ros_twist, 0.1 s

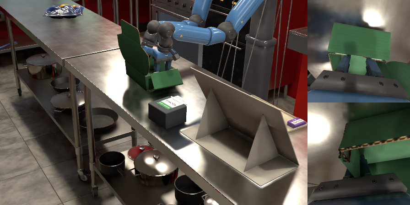R 605 -146 998, 42 -3 -91, 8 100 0, 13. L 614 100 1058, -3 -22 -98, 100 -10 -1, 46. Base. Camera 1585 1642 1801, -46 -77 -44, -86 52 0

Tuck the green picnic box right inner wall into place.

right_twist: {linear: {x: -0.008, y: 0.006, z: -0.030}, angular: {x: 0.00, y: 0.00, z: 0.00}}
right_gripper: {position: 0.010}
left_twist: {linear: {x: 0.000, y: 0.000, z: 0.000}, angular: {x: 0.00, y: 0.00, z: 0.00}}
left_gripper: {position: 0.047}
cmd_vel: {linear: {x: 0.000, y: 0.000}, angular: {z: 0.00}}
